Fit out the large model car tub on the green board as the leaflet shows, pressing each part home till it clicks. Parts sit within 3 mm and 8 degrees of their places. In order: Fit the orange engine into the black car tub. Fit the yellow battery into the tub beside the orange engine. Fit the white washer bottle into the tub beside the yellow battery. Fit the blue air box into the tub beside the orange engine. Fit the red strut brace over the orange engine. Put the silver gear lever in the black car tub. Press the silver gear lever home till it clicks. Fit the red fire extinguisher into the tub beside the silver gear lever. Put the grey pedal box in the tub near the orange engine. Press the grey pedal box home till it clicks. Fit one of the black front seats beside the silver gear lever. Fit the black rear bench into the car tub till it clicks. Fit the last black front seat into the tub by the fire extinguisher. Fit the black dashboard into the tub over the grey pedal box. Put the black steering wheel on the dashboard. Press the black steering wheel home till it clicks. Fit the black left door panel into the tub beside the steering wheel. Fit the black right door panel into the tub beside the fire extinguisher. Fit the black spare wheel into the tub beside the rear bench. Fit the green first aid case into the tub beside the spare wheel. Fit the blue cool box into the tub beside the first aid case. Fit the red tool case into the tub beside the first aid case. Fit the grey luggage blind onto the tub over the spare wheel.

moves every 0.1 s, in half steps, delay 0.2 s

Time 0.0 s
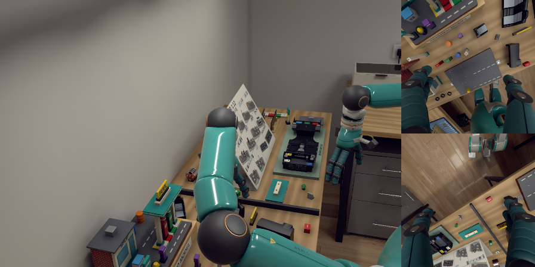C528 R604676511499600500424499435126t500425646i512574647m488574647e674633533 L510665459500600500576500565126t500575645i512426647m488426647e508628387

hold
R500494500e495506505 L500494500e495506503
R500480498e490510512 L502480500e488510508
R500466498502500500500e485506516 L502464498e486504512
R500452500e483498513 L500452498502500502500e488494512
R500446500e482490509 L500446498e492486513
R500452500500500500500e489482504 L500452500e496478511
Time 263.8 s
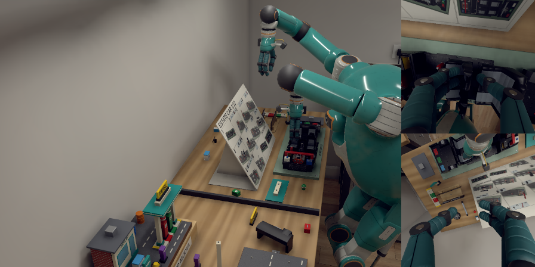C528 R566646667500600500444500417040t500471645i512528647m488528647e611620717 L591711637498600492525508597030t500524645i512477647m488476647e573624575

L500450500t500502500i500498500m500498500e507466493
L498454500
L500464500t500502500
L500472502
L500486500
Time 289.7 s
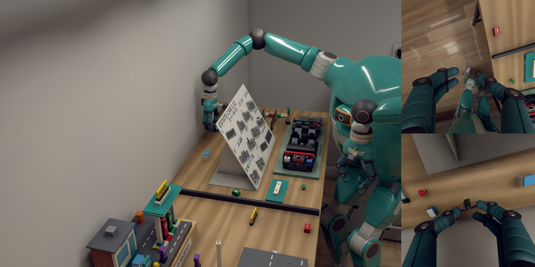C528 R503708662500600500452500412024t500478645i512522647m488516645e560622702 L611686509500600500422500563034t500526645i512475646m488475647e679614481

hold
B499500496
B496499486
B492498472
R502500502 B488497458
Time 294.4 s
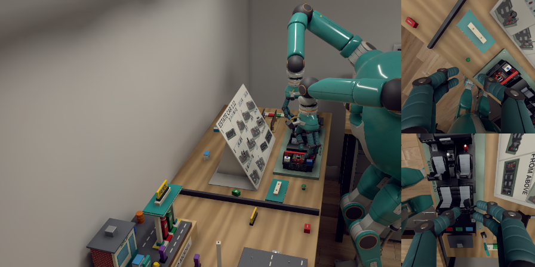C528 R597695644505600498407505537024t500478645i512522647m488516645e610599708 L585686560500600500463500593034t500526645i512475646m488475647e630614503

R534498392498530498500e495488395
R525518417498522498500
R516534448500514498500
R507534475500508500500
R501528494
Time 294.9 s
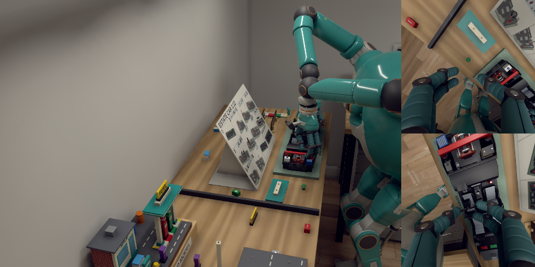C528 R604698619506600497419507558023t500478645i512522647m488516645e607597682 L585686560500600500463500593034t500526645i512475646m488475647e630614502

R500518500
R500510502
R500504500
hold
hold
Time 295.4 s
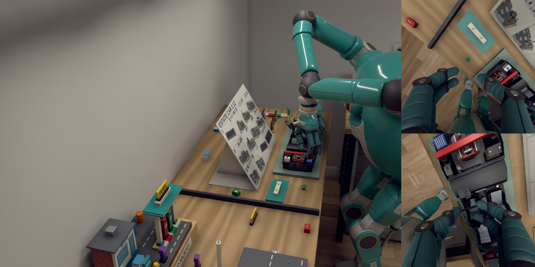C528 R605702618506600497419507559023t500478645i512522647m488516645e605600680 L585686560500600500463500593034t500526645i512475646m488475647e630614502

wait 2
R500512500498500498500
R502526500499502494500
R502528500499502494500
R502522500499502496500
R502514500
R500508500
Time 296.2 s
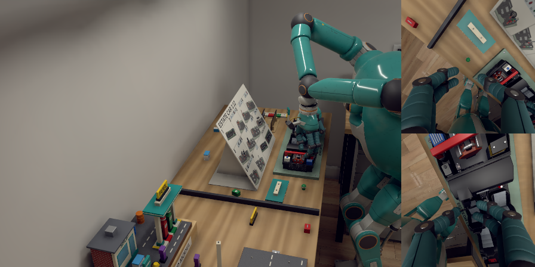C528 R605707618509599495420510559023t500478645i512522647m488516645e603604680 L585686560500600500463500593034t500526645i512475646m488475647e630614503

hold
hold
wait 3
R500500500500500498500
R500502500
R500506500
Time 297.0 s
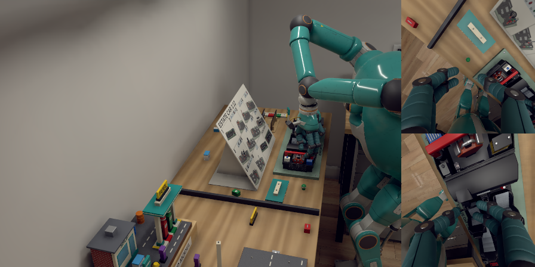C528 R605708618510599495420511560023t500478645i512522647m488516645e602605680 L585686560500600500463500593034t500526645i512475646m488475647e630614502

R500506500
R500506500
R500504500
hold
R500502500
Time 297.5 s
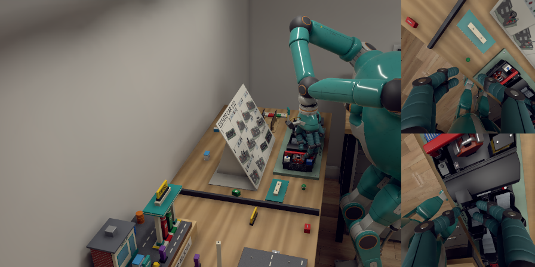C528 R605710618511599495421511560023t500478645i512522647m488516645e602606679 L585686560500600500463500593034t500526645i512475646m488475647e630614502

hold
R500500500
hold
hold
Rt500503499i500497499
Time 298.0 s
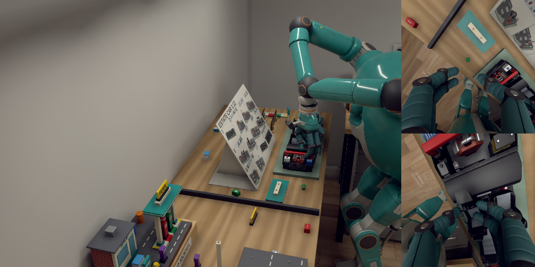C528 R605710618511599495421511560023t500478645i512522647m488516645e602606679 L585686560500600500463500593034t500526645i512475646m488475647e630614502

Rt500500499i500499500
Rt500498500i500501500m500502500
Rt500497500i500503500m500503500
Rt500496500i500504500m500505500
hold
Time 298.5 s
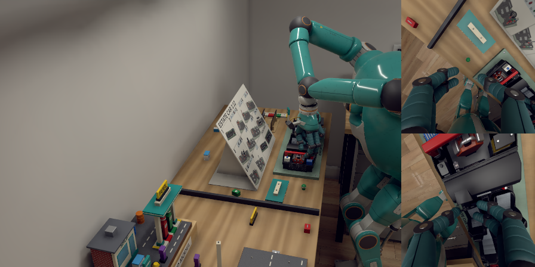C528 R605710618511599495421511560027t500477645i512524647m488517645e602606679 L585686560500600500463500593034t500526645i512475646m488475647e630614502

Ri500501500m500506501
hold
R500496500
R500488500m500502500
R500480500
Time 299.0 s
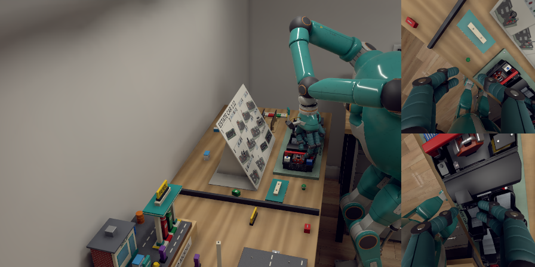C528 R605710618511599495421511560034t500474645i512526647m488523646e602606679 L585686560500600500463500593034t500526645i512475646m488475647e630614502

R500478500m500502500
R500478500
R500478500e509482506
R500482500
hold
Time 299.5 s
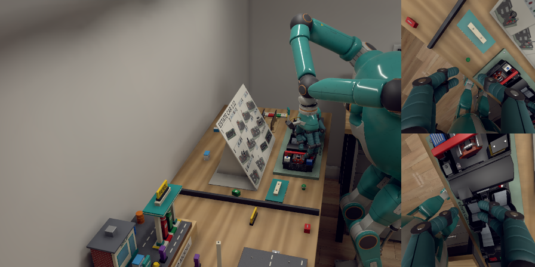C528 R605704618511599495420511560035t500474645i512526647m488525646e603602681 L585686560500600500463500593034t500526645i512475646m488475647e630614503

hold
hold
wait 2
R507500495
R512500490
R517500487
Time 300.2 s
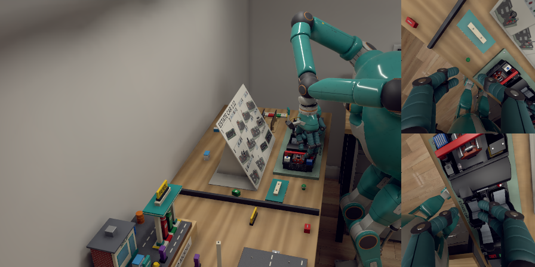C528 R606703617511599495421511560035t500474645i512526647m488525646e604602681 L585686560500600500463500593034t500526645i512475646m488475647e630614503

R517500487
R516500489
R514500490
R507502493
R502506498
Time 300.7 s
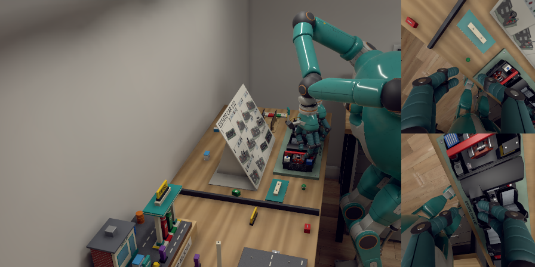C528 R610703614511599495421511560035t500474645i512526647m488525646e605601677 L585686560500600500463500593034t500526645i512475646m488475647e630614503

R500506500
R500508500
hold
R502508500
hold
Ri500501501
hold
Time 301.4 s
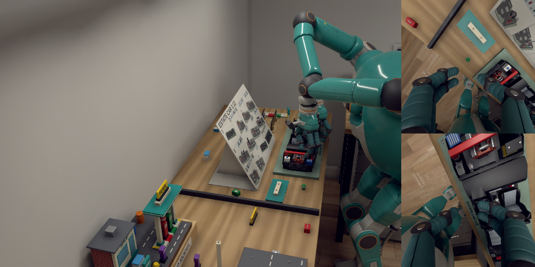C528 R610704614510599495421511560035t500474645i512525646m488525646e605601677 L585686560500600500463500593034t500526645i512475646m488475647e630614503

hold
Ri500501502
Ri500502502
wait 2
R502490500t500504501i500496501m500496501
R500472502498496498500
R493458515498482500500t500504500i500494499m500496500
R488456530496464501500i500497499
R483474550494444501500t500505499i500495499m500496499e496504566
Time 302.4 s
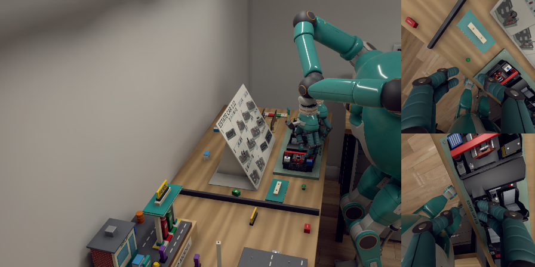C528 R610700614510599495419511557029t500477646i512523647m488523647e605599681 L585686560500600500463500593034t500526645i512475646m488475647e630614502

R478494565493428503500t500502500i500499500m500498500
R475502571491418503500t500504499i500497499m500496499
R475502573491414503500t500499500i500501500m500501500
R474502575491414504500t500499500i500500501m500499500e505528584
R475502573491414504500t500499501m500500501e510526577
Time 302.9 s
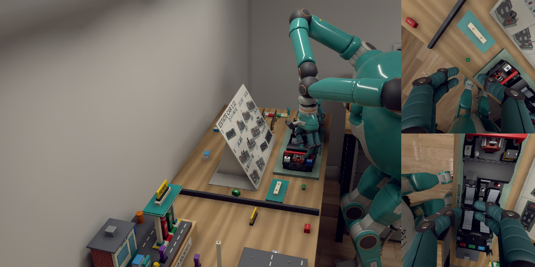C528 R605695630511599495401511499021t500481645i512519646m488519646e604605702 L585686560500600500463500593034t500526645i512475646m488475647e630614503

R475504573493414503500e512530577
R473502572491414503500e518528570
R473504572491414503500e524524571
R475502573491414504500
R475504573493414505500
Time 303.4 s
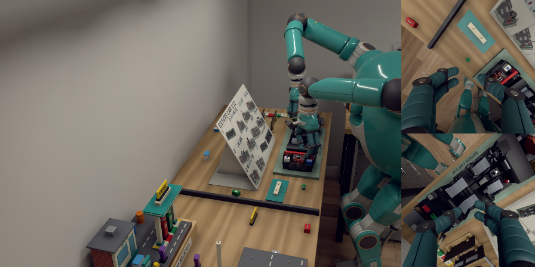C528 R598696650511599495432504427022t500480646i512519647m488519647e609612723 L585686560500600500463500593034t500526645i512475646m488475647e630614503

R475502573493414505500
R472502574493414503500e533518553
R473502572491414503500e534516547
R475502573491414503500e535518545
R475504573493414503500e535516543
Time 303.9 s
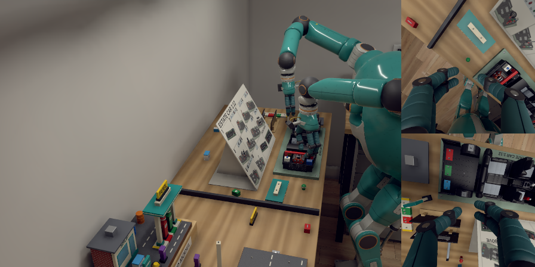C528 R591696671510599496505495400022t500480646i512519647m488519647e618618739 L585686560500600500463500593034t500526645i512475646m488475647e630614503

R473502572493414505500e534514537
R473504572491414504500e531512530
R475504571491416503500
R478504565493424503500
R485524548495442503500
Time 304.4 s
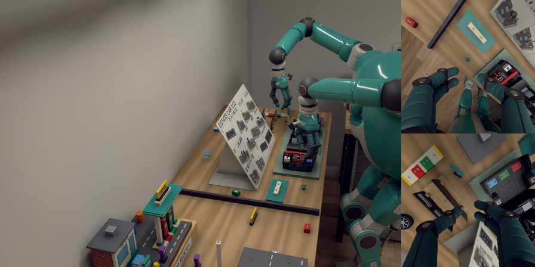C528 R584697691510599496575490435022t500480646i512519647m488519647e628622749 L585686560500600500463500593034t500526645i512475646m488475647e630614502

R488538530497460504500
R493538515500480502500
R497526504500494500500
R500516500
R500510498
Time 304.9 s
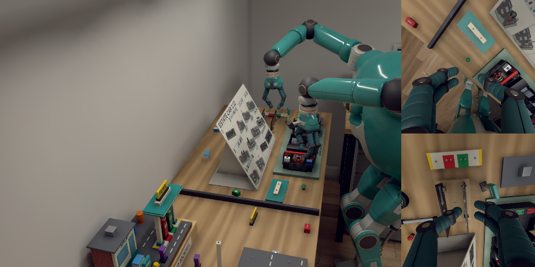C528 R581704701509599496595490469022t500480646i512519647m488519647e629627751 L585686560500600500463500593034t500526645i512475646m488475647e630614503

hold
hold
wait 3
R496510491
R491520480
R489528472
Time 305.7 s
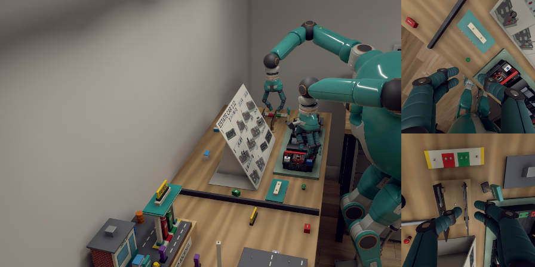C528 R580706700509600496595490469022t500480646i512519647m488519647e628628751 L585686560500600500463500593034t500526645i512475646m488475647e630614503

R488530467500500502500e468508476
R491526472
R495516483
R497508491
R497504493
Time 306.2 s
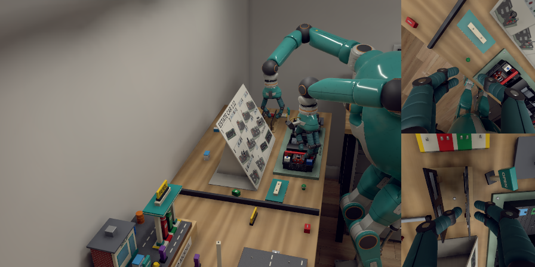C528 R578713693509600496595491469022t500480646i512519647m488519647e621630746 L585686560500600500463500593034t500526645i512475646m488475647e630614503

hold
R500502500
Rt500505500i500495500m500495500
Rt500506500i500494500m500494500
Rt500506500i500494500m500494500
